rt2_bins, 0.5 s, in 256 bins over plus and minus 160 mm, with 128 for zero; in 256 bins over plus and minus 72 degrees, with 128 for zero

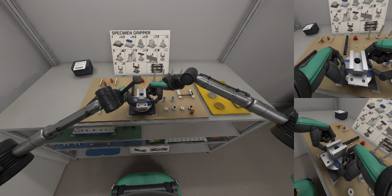R 476 -40 70, -26 38 -89, 83 55 -1, 4, tips 21 33 109, 19 58 107, 6 45 63, -10 43 56, -22 42 51. L 478 49 73, 20 -41 -89, -90 -43 0, 0, tips 18 -36 106, 20 -55 108, 6 -43 73, -9 -40 65, -21 -39 59. Base. Head -3 40. Camera 146 -5 457, 67 -4 -74, -5 -100 1

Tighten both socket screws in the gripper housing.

0 128 127 127 128 127 96 255 128 128 128 128 128 128 128 128 128 128 128 128 128 128 128 128 127 128 128 128 95 255 128 125 127 128 130 126 128 128 126 127 127 126 128 127 127 128 128 128 128 128
